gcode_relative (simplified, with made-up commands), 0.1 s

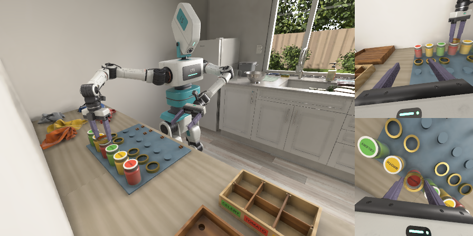R 113 -703 992, 0 0 -100, 87 49 0, 67. L 383 -381 1026, 13 -96 -26, -99 -14 0, 100. Base. Camera 942 -918 1419, -67 62 -42, 70 71 -7

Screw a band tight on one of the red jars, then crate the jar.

T1 G91 G1 X0.1 Y0.0 Z-2.5 A0.0 B0.0 C0.0 S61.4
